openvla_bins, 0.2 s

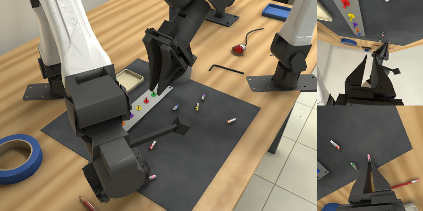R -27 143 617, 13 68 72, 55 56 -62, 7. L -3 -37 679, -54 84 -8, 75 44 -49, 18. Camera 530, 1 -75 -67

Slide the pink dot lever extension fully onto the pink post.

128 122 127 131 128 125 0 127 130 127 128 129 128 61
